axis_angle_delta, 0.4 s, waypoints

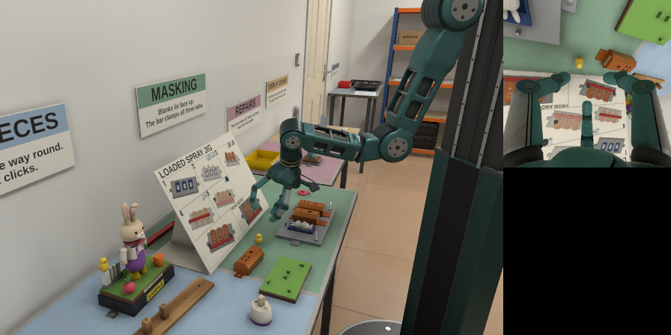R 481 -124 109, 44 2 -90, 73 58 37, 59, tips 0 -39 153, 32 19 152, -32 19 152. Base. Camera 803 759 601, -28 -89 -36, -96 30 0

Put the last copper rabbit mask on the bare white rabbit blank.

position: 3.0 3.9 -0.7; rotation: -0.20 0.19 0.96 43.1; gripper: 5.9; thumb: 0.0 0.0 0.0; index: 0.0 0.0 0.0; middle: 0.0 0.0 0.0
base: 0.0 0.0 0.0
